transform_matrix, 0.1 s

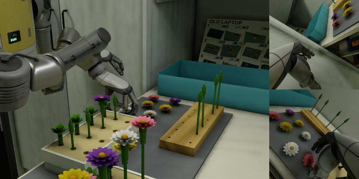R 536 -124 49, 1 0 -100, 100 -4 1, 54, tips 13 16 134, 26 86 135, 7 86 135, -11 44 71. L 396 207 72, 11 37 -92, -95 -24 -21, 104, tips 9 10 133, 25 -112 135, 6 -113 135, -11 -113 131. Base. Camera 769 -1013 459, -19 92 -34, 98 20 -1
right matrix: 0.039 0.999 0.005 0.536 0.999 -0.039 -0.001 -0.124 -0.001 0.005 -1.000 0.049; gripper: 0.054; thumb: 0.013 0.016 0.134; index: 0.026 0.086 0.135; middle: 0.007 0.086 0.135; ring: -0.011 0.044 0.071
left matrix: 0.297 -0.949 0.109 0.396 -0.898 -0.238 0.369 0.207 -0.324 -0.208 -0.923 0.072; gripper: 0.104; thumb: 0.009 0.010 0.133; index: 0.025 -0.112 0.135; middle: 0.006 -0.113 0.135; ring: -0.011 -0.113 0.131
base: 0.000 0.000 0.000

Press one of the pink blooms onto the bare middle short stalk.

right matrix: 0.039 0.999 0.004 0.536 0.999 -0.039 0.000 -0.124 0.000 0.004 -1.000 0.039; index: 0.026 0.085 0.135
left matrix: 0.296 -0.949 0.109 0.396 -0.898 -0.238 0.370 0.207 -0.325 -0.207 -0.923 0.072
